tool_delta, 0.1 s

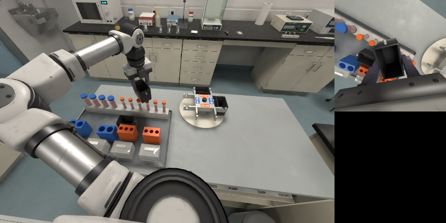R -126 394 491, -2 100 6, 83 -1 56, 56. Base. Head 6 50. Camera 613, 0 77 64, 100 0 0

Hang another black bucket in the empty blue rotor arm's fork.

R475551497499501518490 B500500500
